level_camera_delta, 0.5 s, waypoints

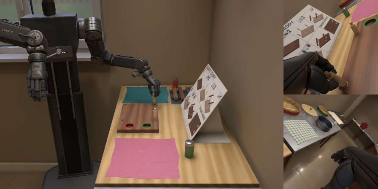R -375 372 936, 0 100 0, 18 0 -98, 81, tips 13 -10 103, 18 89 104, 3 90 105, -11 90 102, -24 88 86. L 60 616 1488, 6 100 -4, -75 7 66, 11, tips 13 -27 104, 20 -51 105, 5 -50 105, -8 -35 47, -18 -35 43. Base. Camera 700, -1 38 92, 100 2 0

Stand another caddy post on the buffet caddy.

R499500500500500500500 L500512500500500500489t501491498i499506498m500505498r500501501l500500500 B500500499
